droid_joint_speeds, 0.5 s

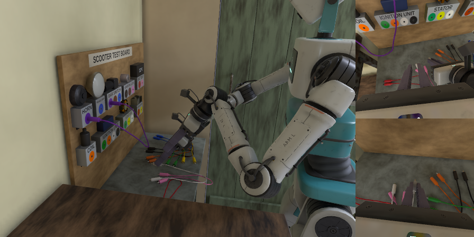R joints 56 10 -84 74 24 -53 70, 602 46 783, 60 24 -76, 21 -97 -14, 11. L joints 26 18 -36 118 6 -98 46, 526 136 908, 62 1 -79, 9 -99 6, 19. Torso joints 390. Base. Camera 211 958 1320, 31 -89 -33, -94 -33 3

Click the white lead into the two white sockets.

[-0.05, 0.49, 0.09, 0.15, 0.53, 0.65, -0.21, 1.00, -0.04, -0.39, -0.26, -0.85, -0.67, 0.29, 0.59, 0.85, 0.000, 0.000, 0.000, 0.000]
